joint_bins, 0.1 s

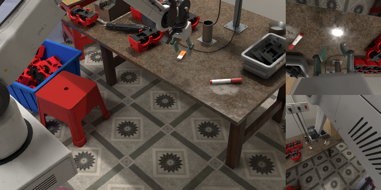R joints -2 62 137 3 79 -15, 855 40 663, 20 6 -98, -29 96 0, 49. Torso joints 225. Camera -95 -805 1571, 47 57 -67, 72 -69 -7

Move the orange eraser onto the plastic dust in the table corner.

125 137 123 127 128 131 99 128
